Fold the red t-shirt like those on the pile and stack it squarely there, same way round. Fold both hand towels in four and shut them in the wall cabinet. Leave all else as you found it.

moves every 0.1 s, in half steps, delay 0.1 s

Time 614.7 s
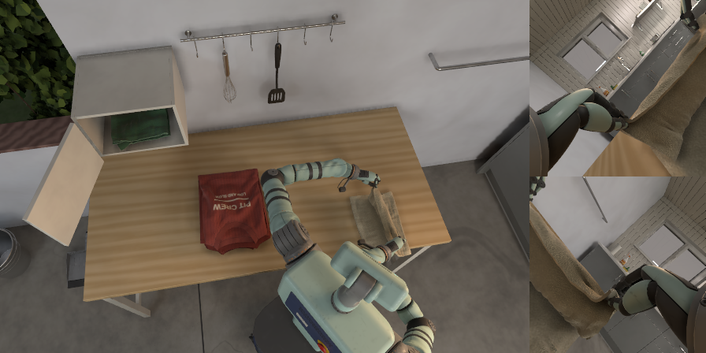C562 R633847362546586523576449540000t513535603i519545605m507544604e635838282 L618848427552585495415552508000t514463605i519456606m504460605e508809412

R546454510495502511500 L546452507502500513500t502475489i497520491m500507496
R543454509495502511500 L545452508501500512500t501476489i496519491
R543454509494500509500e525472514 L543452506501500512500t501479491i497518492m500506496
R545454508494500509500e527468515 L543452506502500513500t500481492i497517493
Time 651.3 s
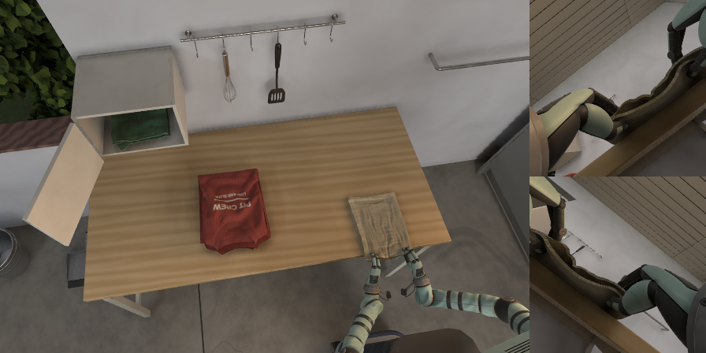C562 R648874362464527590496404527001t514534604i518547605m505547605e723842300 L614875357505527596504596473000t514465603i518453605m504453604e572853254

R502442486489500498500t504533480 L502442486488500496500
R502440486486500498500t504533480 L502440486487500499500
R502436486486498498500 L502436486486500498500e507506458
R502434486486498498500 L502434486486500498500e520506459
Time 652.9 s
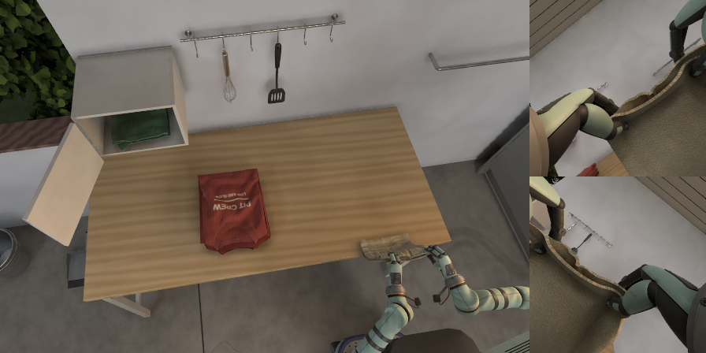C562 R650827348467561572490422561001t514533604i518547605m505546604e742828306 L616828343508561579510578439000t514465603i518453605m504453604e572855244

R501478487494502499500e494502502 L502478489494500499500
R501478487494502499500e494502502 L502478489494500499500
R500480490494500499500 L501480487494500499500
R500496500 L499496498494500499500
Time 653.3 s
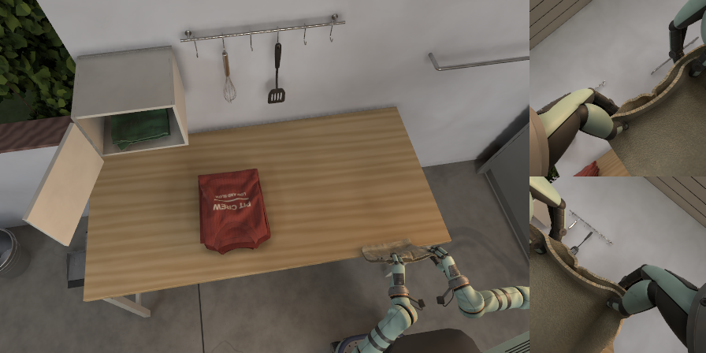C562 R651823345468565569489425565001t514533604i518547605m505546604e740828306 L617823340509565576510575435000t514465603i518453605m504453604e574855247

R498512511497500500500 L498512511
R497522517 L497522517497500500500
R497524517497500500500 L495524518497500500500
R497522517496500501500 L494524516497500500500
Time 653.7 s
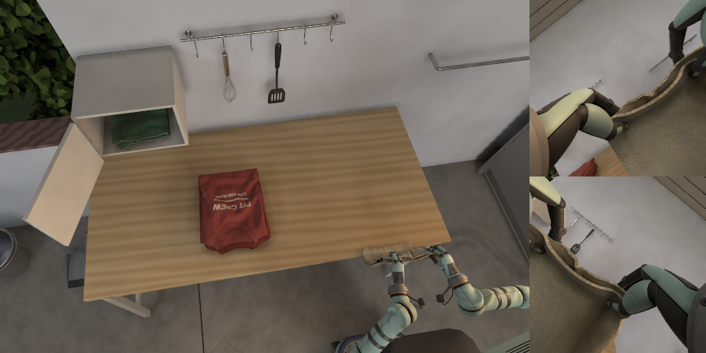C562 R650825348468566568489426567001t514533604i518546605m505546604e740828307 L616826342509567574510573433000t514465603i518453605m504453604e572854248

R496520515 L496522515497500500500
R499512508 L499514508
hold
R500498497499500498500
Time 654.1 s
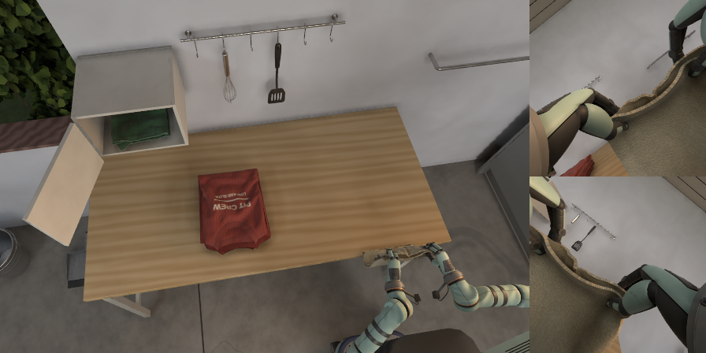C562 R650830351468567566489428568001t514533604i518546605m505546604e741828306 L616831345509568573511572431000t514465603i518453605m504453604e571854249

hold
hold
hold
hold
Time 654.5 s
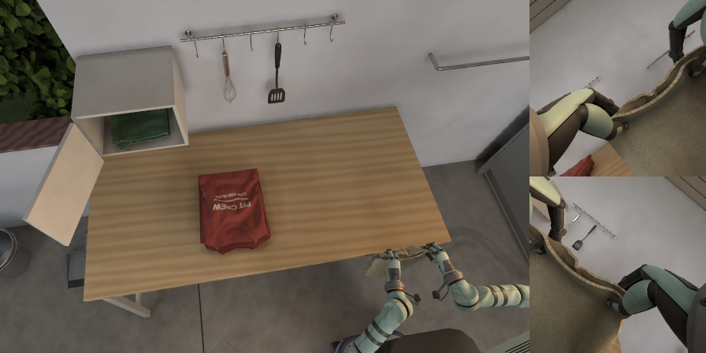C562 R650830351468568566489428569001t514533604i518546605m505546604e741828306 L616831345509568573511572431000t514465603i518453605m504453604e571854249

hold
hold
hold
R498500511e500490510 L498498511
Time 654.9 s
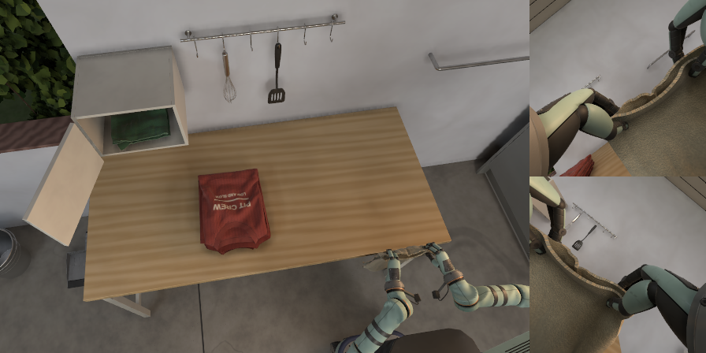C562 R650830351468568566489428569001t514533604i518546605m505546604e741828306 L616831345509568573511572431000t514465603i518453605m504453604e571854249

R496502525e499486516 L494500523
R495502528e498488514 L495502528
R494500526e496490512 L495502528
R496500525e496490512 L494500526
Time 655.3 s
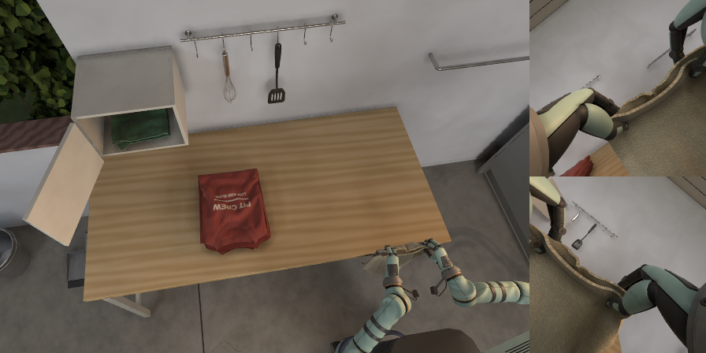C562 R649831355468568566489428569001t514533604i518546605m505546604e740826309 L615831350509568573511572431000t514465603i518453605m504453604e570853252

R496500525e496490512 L496500525
R494502526e494490512 L496502525
R495502528e494490512 L496502525
R496500525e495490511 L494500526
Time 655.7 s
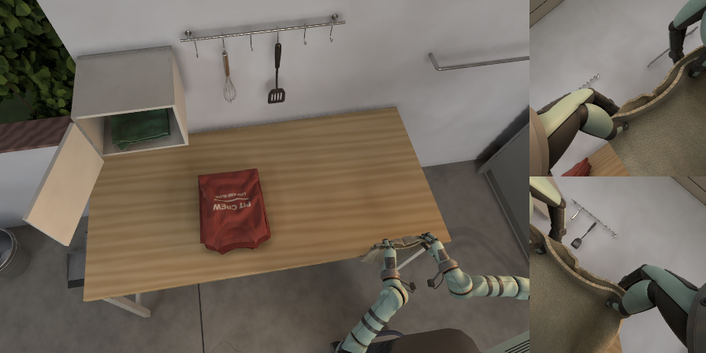C562 R648832363468568566489428569001t514533604i518546605m505546604e739823312 L614832357509568573511572431000t514465603i518453605m504453604e570852258

R496500525e494490512 L494500526
R496494525 L496494525
R496486522 L496486522
R496482522 L495482521e503492525
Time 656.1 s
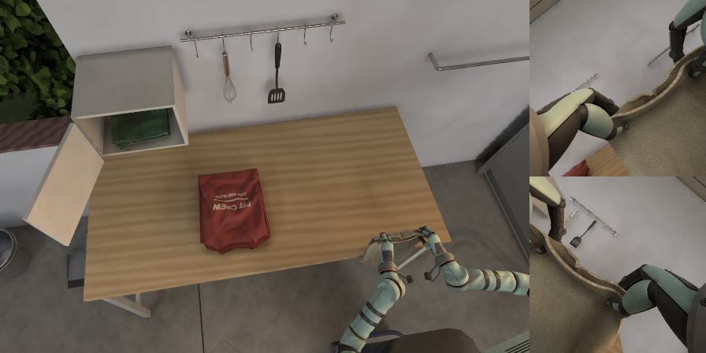C562 R647832369468568566489428569001t514533604i518546605m505546604e738821315 L613832363509568573511572431000t514465603i518453605m504453604e569850263

R496482522 L495480521
R495482521 L496482522
R497482519 L496482522
R496480522 L496482522
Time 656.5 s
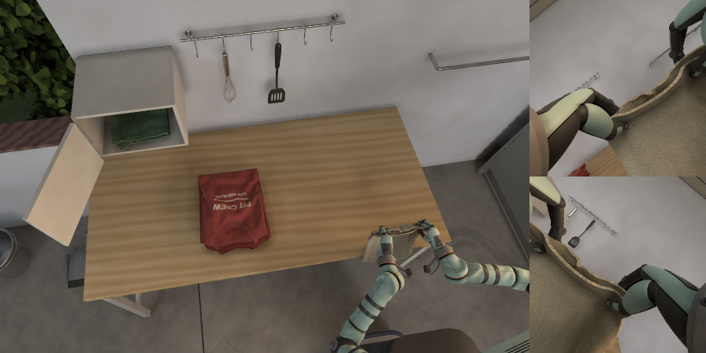C562 R646829373468568566489428569001t514533604i518546605m505546604e737819317 L612829368509568573511572431000t514465603i518453605m504453604e569849267

R496482522 L496482522
R496482522e493482515 L495482521
R496484522e493482515 L495486521
R496502522e492492510 L497502524
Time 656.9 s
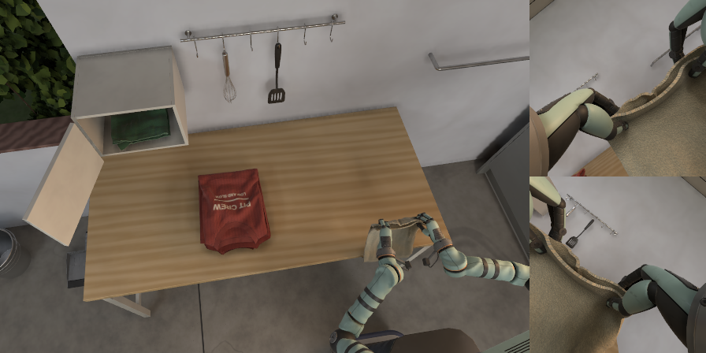C562 R645826380468568566489428569001t514533604i517546605m505546604e735815320 L611826374509568573511572431000t514465603i518453605m504453604e568845274

R496520525503500500500e489500505 L497518527503500500500
R495528528 L495526528
R495526528503500500500 L494528526503500500500
R495528528503500500500 L494528526
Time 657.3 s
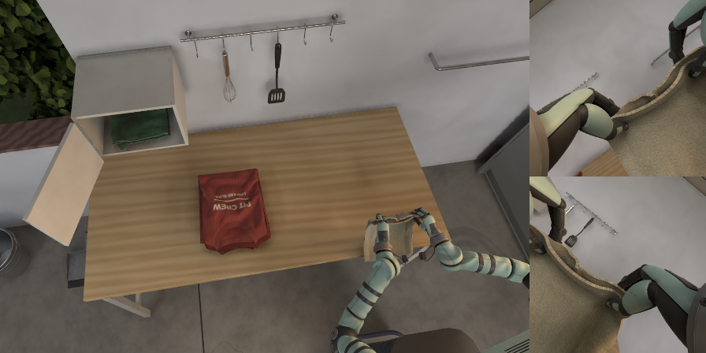C562 R644830385468567567489427568001t514533604i517546605m505546604e733815321 L610830380509567573510573432000t514465603i518453605m504453604e569845275

R495528528 L494528526503500500500e519502506
R495526528503500500500 L495526528
R496526525 L497528527503500500500
R497528519503500500500 L497526519e507498507
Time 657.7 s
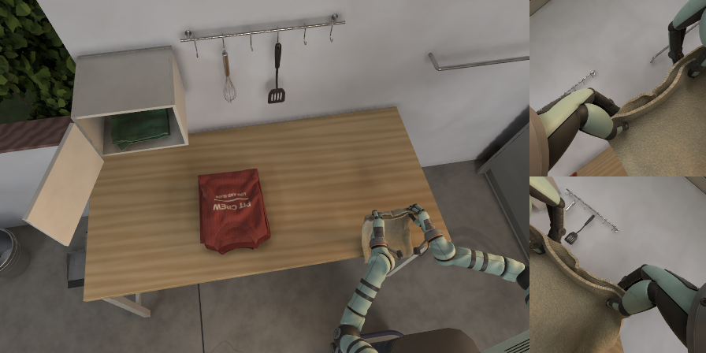C562 R643837393468565568490426566001t514533604i517546605m505546604e729818321 L609837387509566575510574434000t514465603i518453605m504453604e573845276

R496526512504500502500 L496526512504500499500e499496506
R499526508506500501500 L497526509506498501500e496496505
R499526508504500499500 L499526508506500501500e499498506
R499526508504500499500 L497526509506500501500e509500503
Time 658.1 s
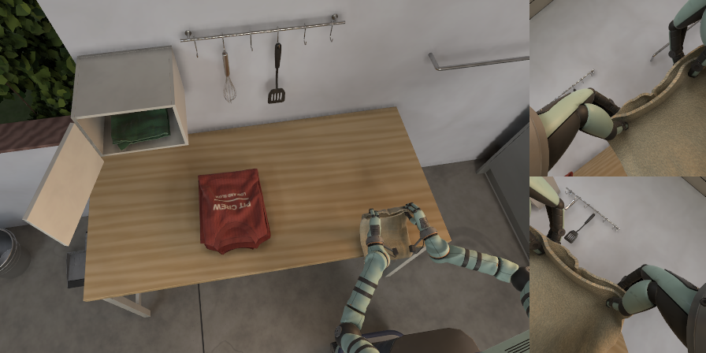C562 R642843396467563570490424564001t514533604i517546605m505546604e726820320 L608843390508564577510576436000t514465603i518453605m504453604e573845277

R500526510506500501500 L497526509e512500504
R499528508 L499526508503500500500e509498506
R499526508503500500500 L499526508504500499500e506498508
R498512504503500500500 L498514504503500500500e503498508
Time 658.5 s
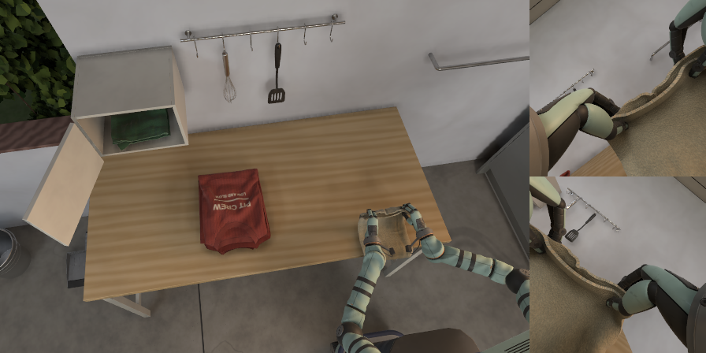C562 R642850399467561572490422562001t514533604i517547605m505546604e723823319 L608850393508561578510578438000t514465603i518453605m504453604e575845277

Le501498504
R500496497 L500496497
hold
hold
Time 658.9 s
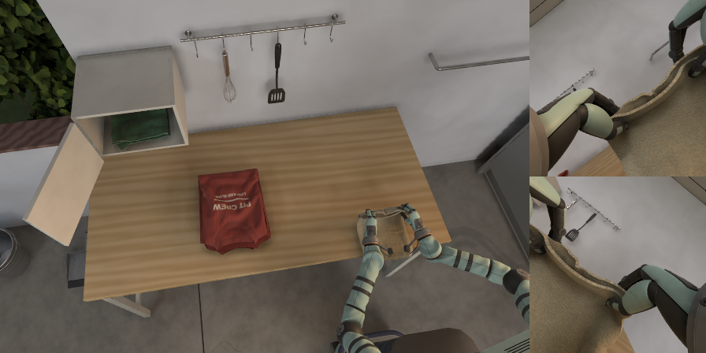C562 R642852400467560573490421561001t514533604i517547605m505546604e722824319 L608852394508560579510579439000t514465603i518453605m504453604e575845278

hold
R500496503 L498496501
R498486514 L498486514e490486521
R495474528 L495474528e483472539
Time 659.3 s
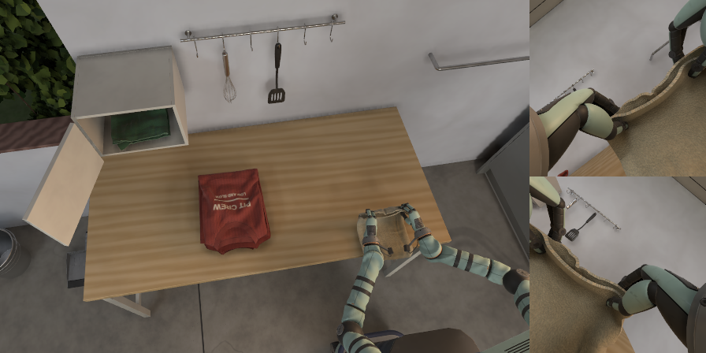C562 R642852400467560573490421561001t514533604i517547605m505546604e722824319 L608852395508561579510579439000t514465603i518453605m504453604e575845278

R494470533 L492470535e487468541
R494472533 L494472533e496472537
R496480525 L494480523
R498486514 L498486514
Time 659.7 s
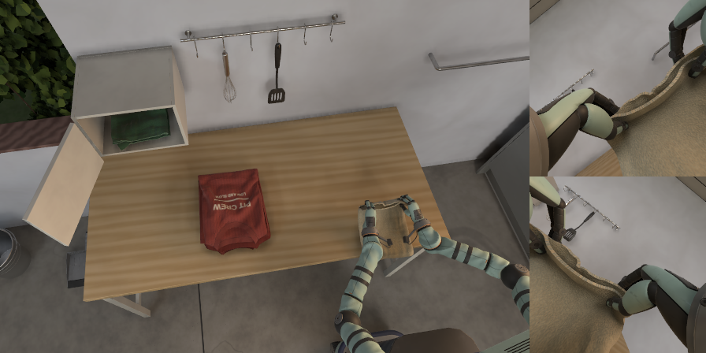C562 R641846408467560573490421561001t514533604i517547605m505546604e719820323 L606847402508561579510579439000t514465603i518453605m504453604e572839286

R500490510 L498490511
R498492511 L498492511
R498492511 L498492511
R498492511 L498492511
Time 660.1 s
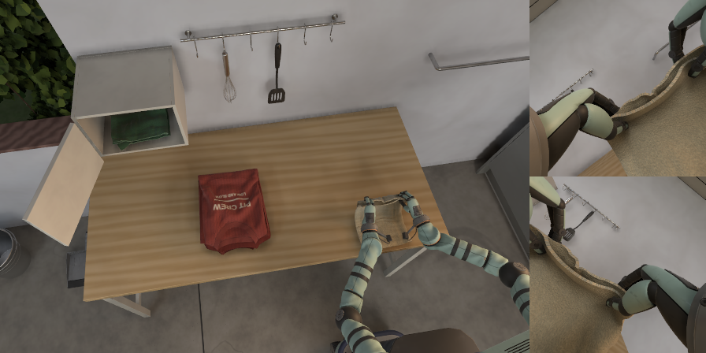C562 R640845411467560573490421561001t514533604i517547605m505546604e716818324 L606845405508561579509579439000t514465603i518453605m504453604e573837289

R498492511 L498494511
R499494508e487490506 L499494508
R499502496e494498502 L499502496
R502512482e502508496 L502510482
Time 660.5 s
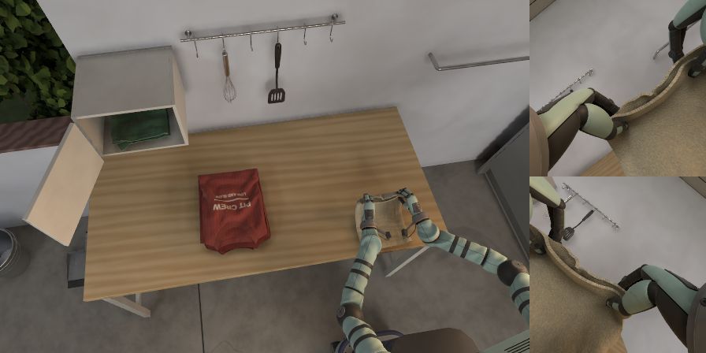C562 R640845414467560573490421561001t514533604i517547605m505546604e715817325 L606845408508561579509579439000t514465603i518453605m504453604e574835291

R504516475 L504516475
R504516475 L503516473
R504518475 L504516475
R504516475 L504516475
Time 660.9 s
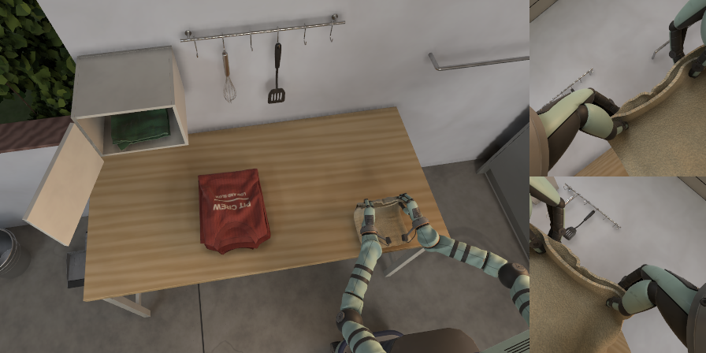C562 R640850408467560573490421561001t514533604i517547605m505546604e717820323 L606850403508561579510579439000t514465603i518453605m504453604e574839286

R504510475 L504508475
R504502475 L503502473
R504500475 L503500473
R504498475 L504498475
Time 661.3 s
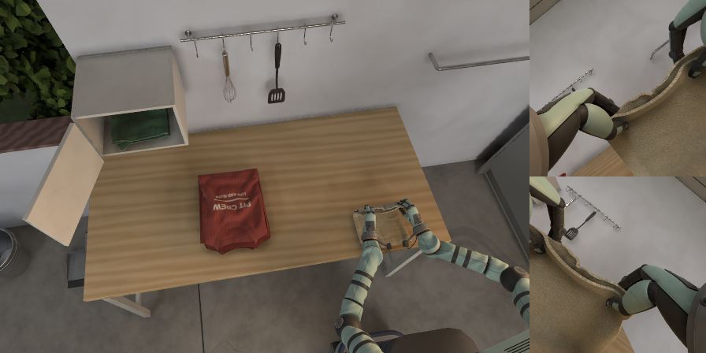C562 R641851404467560573490421561001t514533604i517547605m505546604e719822321 L607852398508561579510579439000t514465603i518453605m504453604e573841283

R503498473 L503498476
R503498476 L503500476
R502498486 L503498483
hold
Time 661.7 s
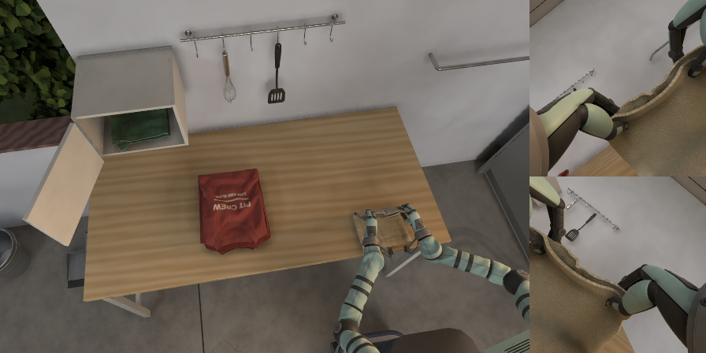C562 R642852399467560573490421561001t514533604i517547605m505546604e722824319 L608852393508561579510579439000t514465603i518453605m504453604e572844279

R500496497
hold
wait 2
R504498488506500501500e502500499 L502498486506500501500
R507500478511500502500 L506498474511500502500
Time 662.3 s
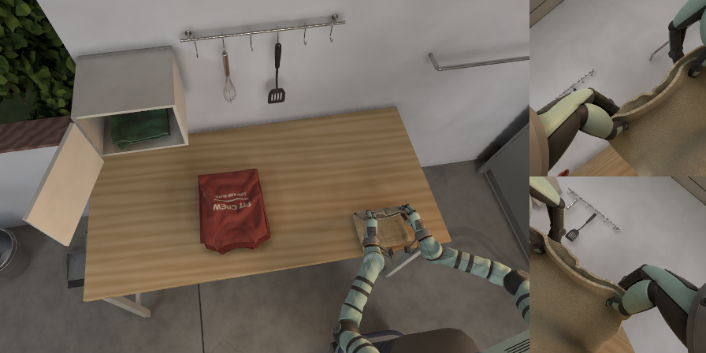C562 R642852398467560573490421561001t514533604i517547605m505546604e723824318 L608852393508560580509579439000t514465603i518453605m504453604e572845277

R508498473511500502500 L509498467511500502500
R508500473511500502500 L509500467511500502500
R506510474511500502500 L508510470511500502500
R504520475511500502500 L506520474511500502500
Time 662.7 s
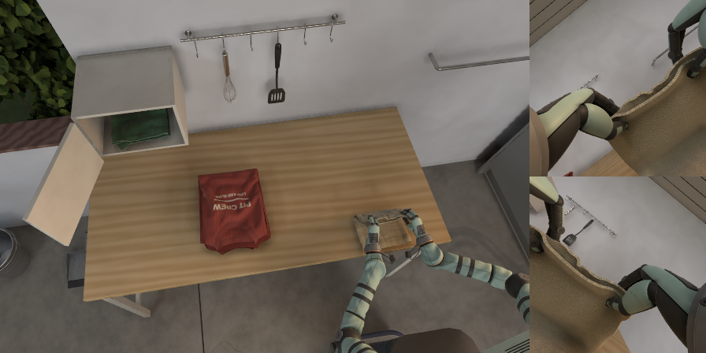C562 R644852394466554577491417554001t514533604i518547605m505546604e725827316 L610852387507554584508583445000t514465603i518453605m504453604e574848272

R504524475511500502500 L503524473511500502500
R506524474511500502500 L505524472510500500500
R505522472511500502500 L505524472510500500500i498523488
R505524472511500502500 L506522474511500502500
